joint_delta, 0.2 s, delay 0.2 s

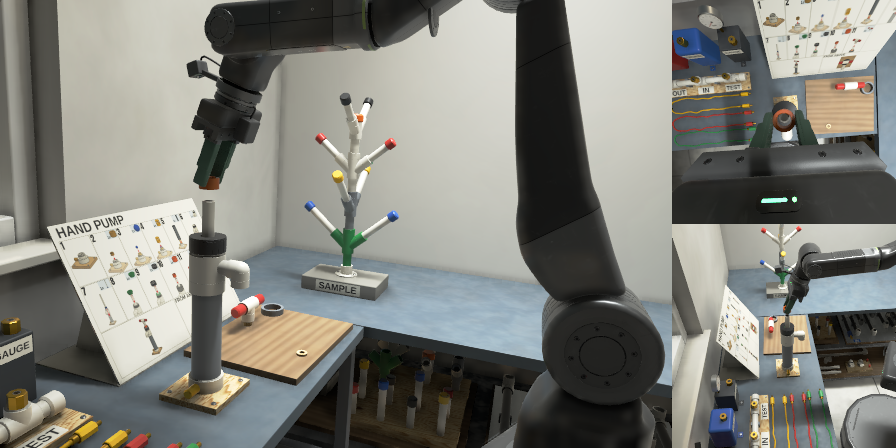R joints -27 25 69 0 65 0, 602 198 375, 32 16 -93, 45 -89 0, 31. Torso joints 470. Base. Camera -146 614 476, 72 -67 -20, -67 -74 6

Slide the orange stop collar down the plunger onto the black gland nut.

R500502518500480500471 B500500500
